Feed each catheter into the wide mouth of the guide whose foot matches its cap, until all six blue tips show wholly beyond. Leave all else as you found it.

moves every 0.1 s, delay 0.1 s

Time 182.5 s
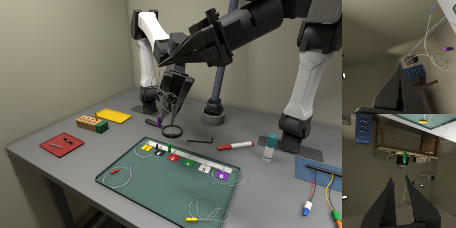C528 R494566354492542410594533507024 L494517339409533475535593494000

hold
hold
hold
hold
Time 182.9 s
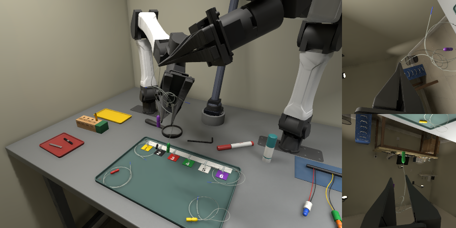C528 R494566354492542410594533507024 L494517339409533475535593494000

hold
hold
hold
R501513494498507497500
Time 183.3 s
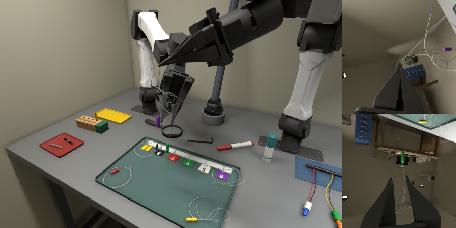C528 R494566354492542410594533507024 L494517339409533475535593494000

R502519490495511494500
R504526485492516490500
R504529482490518488500
R505523478488518487500
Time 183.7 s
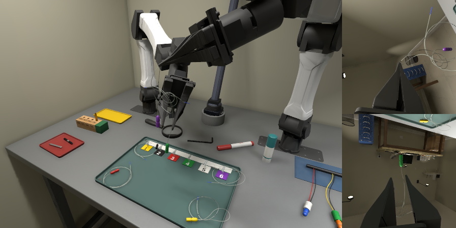C528 R495570352488540409596529500024 L494517339409533475535593494000

R505512473486517486500
R504504471487512487500
R503502471489507489500
R500499472492503493500
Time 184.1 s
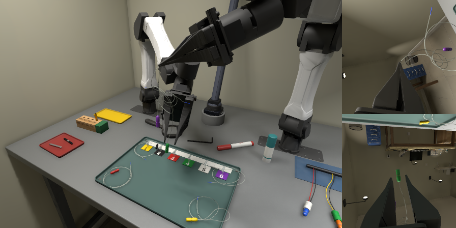C528 R496577346480536409597520487024 L494517339409533475535593494000

R499496474493501497500
R499492477
R502490482495499498500
hold
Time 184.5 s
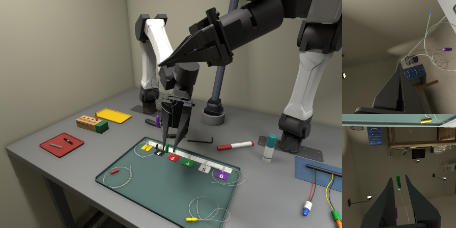C528 R494579342478534408597518483024 L494517339409533475535593494000

hold
hold
hold
R501495487
R501495485498497500497
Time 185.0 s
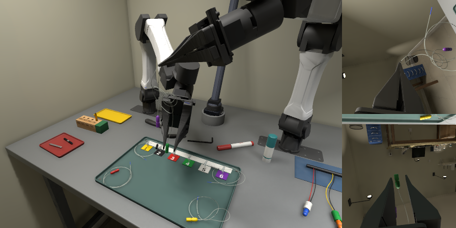C528 R495578341479533408597517484024 L494517339409533475535593494000

hold
R501495487498497500497
R503495489
R504495490498497500497
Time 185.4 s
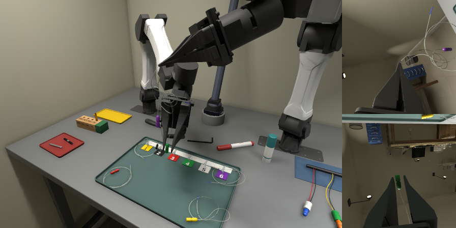C528 R494578340479533408597517484018 L494517339409533475535593494000

hold
R503495490498498499497
hold
R503495490498498499497
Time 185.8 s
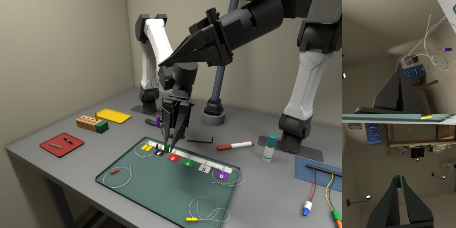C528 R494578340480533408597517485012 L494517339409533475535593494000

hold
R503496491498498500497
hold
hold
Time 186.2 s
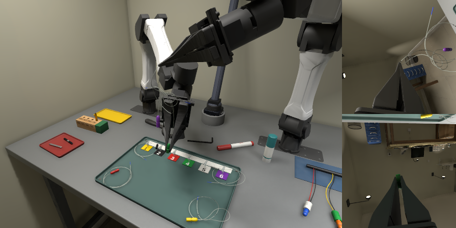C528 R494577340480533408597517485008 L494517339409533475535593494000

hold
R493497502502497505500 L506492501500499503500
R484498512506495510500 L510495500501499503500
R476497518508494513500 L511496499
R471495522509493515500 L512496500501499503500
